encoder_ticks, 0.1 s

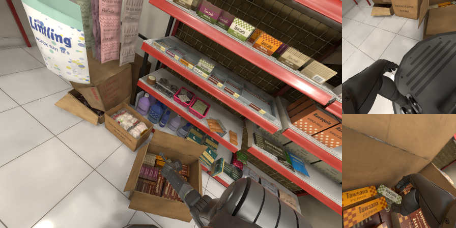R joints 13 16 10 60 -35 -56 117, 286 -544 169, 1 -17 -99, -18 -97 16, 45, tips 15 17 124, 23 77 125, 7 77 125, -10 41 66, -21 39 60. L joints -26 14 -14 121 10 -47 2, 170 131 304, -35 -13 -93, -91 28 31, 96, tips 15 12 123, 21 -106 124, 4 -106 125, -13 -107 122, -28 -104 102. Torso joints 27. Base. Head -48 29. Camera 285 -69 1050, 30 -65 -69, -66 -67 34
2200,2235,2159,2735,1652,1412,3380,45,15,17,124,23,77,125,7,77,125,-10,41,66,-21,39,60,1754,2207,1889,3428,2156,1512,2075,96,15,12,123,21,-106,124,4,-106,125,-13,-107,122,-28,-104,102,27,0,0,2048,1501,2373

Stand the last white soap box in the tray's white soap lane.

2238,2232,2148,2646,1620,1453,3423,45,15,17,124,23,77,125,7,76,125,-10,40,67,-21,39,60,1754,2207,1889,3428,2156,1512,2075,96,15,12,123,21,-106,124,4,-106,125,-13,-107,122,-28,-104,102,27,0,0,2048,1501,2373
